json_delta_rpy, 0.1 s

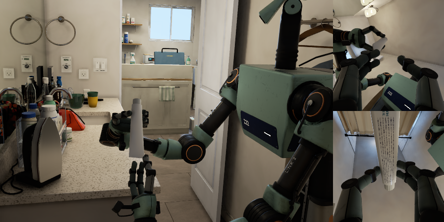R 510 -56 313, -27 82 51, -96 -18 -22, 29, tips 0 -24 145, 12 23 147, -12 22 146. L 510 79 209, -4 -66 75, -26 73 64, 36, tips 0 27 145, 12 -26 147, -12 -26 147. Camera 653 908 551, -23 -95 -22, -97 23 4

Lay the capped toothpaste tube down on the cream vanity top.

{"right": {"position": {"x": 3.2, "y": -12.1, "z": -8.1}, "rotation": {"roll": -3.8, "pitch": -1.1, "yaw": -1.0}, "grip": 0.11}, "left": {"position": {"x": -0.1, "y": -0.1, "z": 0.3}, "grip": 0.29}}
